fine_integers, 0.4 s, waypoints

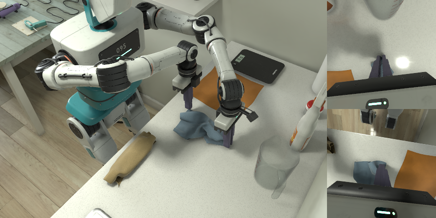R 400 92 957, 8 -1 -100, -4 100 -1, 0. L 612 51 928, 10 1 -100, 4 -100 0, 8. Base. Camera 864 -595 1837, -44 51 -74, 77 64 -3
39964,9159,95704,-595,30611,-128,0,61178,5081,92816,-31321,-546,-1537,782,0,0,0

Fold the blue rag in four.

40367,9646,92921,-595,30570,-61,0,61198,5075,92849,-31326,-547,-1540,588,-7,7,3
